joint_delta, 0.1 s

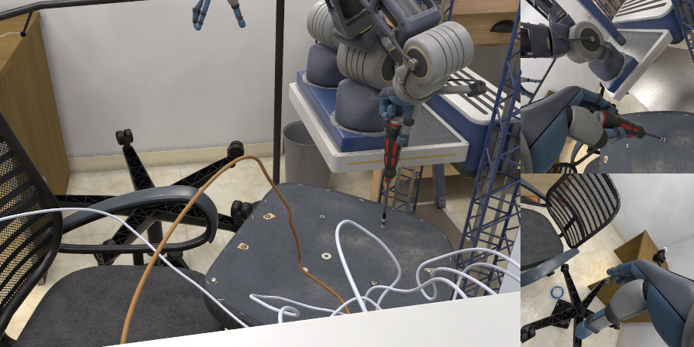R joints -18 -14 11 132 -28 32 50, 521 8 951, 0 0 -100, 100 0 0, 81, tips 13 -10 103, 18 89 104, 3 90 105, -11 90 102. L joints 29 34 -68 114 -158 -95 -22, 257 426 861, 0 -4 -100, 1 100 -4, 20, tips 12 -20 104, 20 -52 104, 4 -55 105, -8 -37 47. Torso joints 359. Camera 651 1224 1289, -16 -84 -51, -98 18 1

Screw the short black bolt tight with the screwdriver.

R500500500500500500500500 L480490522497442525444485t499479493i500504499m501516493r500500500
